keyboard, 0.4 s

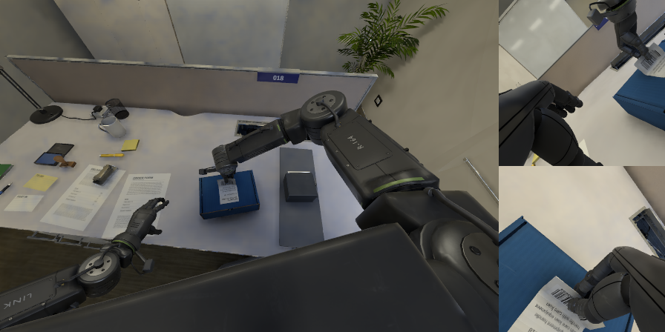R -94 609 334, 4 95 -31, -15 31 94, 0, tips 13 32 104, 18 40 105, 3 41 104, -11 38 102, -23 67 92. L -285 546 164, 6 91 42, -12 42 -90, 81, tips 13 9 103, 18 -86 105, 3 -88 105, -10 -89 102, -23 -86 87. Base. Camera 1457, 0 83 55, 100 0 0

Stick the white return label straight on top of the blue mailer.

R> f2 s1 i2 j1
